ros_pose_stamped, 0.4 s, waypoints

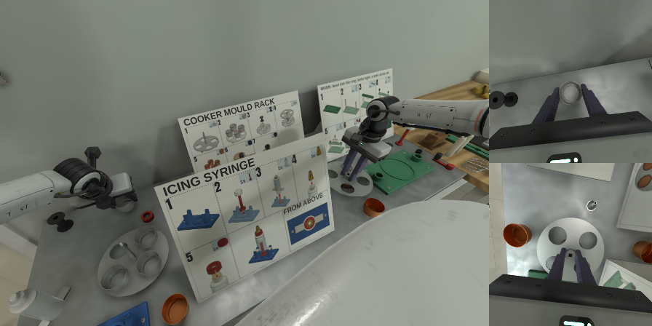R 323 -631 839, 0 0 -100, 99 -14 0, 24. L 669 57 833, 45 -8 -89, -17 -99 0, 53. Base. Camera 138 -47 1360, 59 -41 -69, -57 -82 0
right_pose: {position: {x: 0.3227, y: -0.6306, z: 0.8392}, orientation: {x: -0.754, y: -0.657, z: 0.000, w: 0.001}}
right_gripper: {position: 0.0238}
left_pose: {position: {x: 0.6692, y: 0.0569, z: 0.8327}, orientation: {x: 0.969, y: -0.083, z: 0.231, w: 0.020}}
left_gripper: {position: 0.0532}
base: {forward: 0.0000, left: 0.0000, turn_left: 0.000}

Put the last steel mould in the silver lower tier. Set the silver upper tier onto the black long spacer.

right_pose: {position: {x: 0.3203, y: -0.6288, z: 0.8671}, orientation: {x: -0.754, y: -0.657, z: 0.000, w: 0.001}}
right_gripper: {position: 0.0150}
left_pose: {position: {x: 0.6640, y: 0.0580, z: 0.8579}, orientation: {x: 0.970, y: -0.074, z: 0.232, w: 0.018}}
left_gripper: {position: 0.0450}
